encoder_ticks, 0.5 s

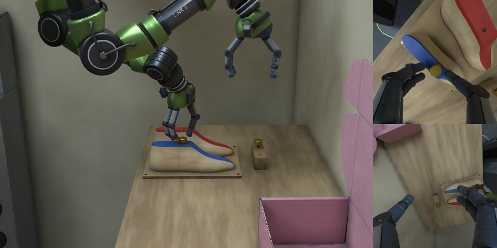R joints 7 9 113 -18 -86 -156, 542 -311 347, 0 0 -100, -81 58 0, 85, tips 0 -52 146, 12 51 147, -12 51 146. L joints -49 10 73 -39 -70 -103, 436 -92 120, 0 -1 -100, 95 32 -1, 36, tips 0 27 145, 12 -26 147, -12 -27 147. Torso joints 842. Base. Camera -95 -1433 669, 35 87 -34, 92 -38 -2
2125,2151,3338,1842,1066,274,85,0,-52,146,12,51,147,-12,51,146,1488,2166,2876,1607,1248,880,36,0,27,145,12,-26,147,-12,-27,147,842,0,0,2048

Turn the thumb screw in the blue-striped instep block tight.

2125,2151,3339,1842,1066,274,85,0,-52,146,12,51,147,-12,51,146,1509,2341,2623,1732,849,1544,36,0,27,145,12,-26,147,-12,-26,147,842,0,0,2048
